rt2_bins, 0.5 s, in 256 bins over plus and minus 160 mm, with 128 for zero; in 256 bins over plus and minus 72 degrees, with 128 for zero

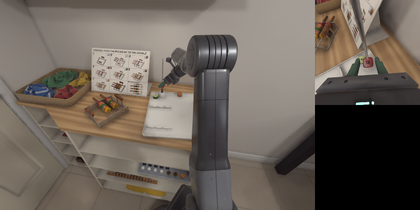R 503 517 226, -10 66 -74, 99 15 0, 45. Base. Head 40 39. Camera -102 57 673, 60 49 -63, 64 -77 0

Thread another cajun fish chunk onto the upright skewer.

0 147 86 127 128 128 110 136 128 128 128 128 128
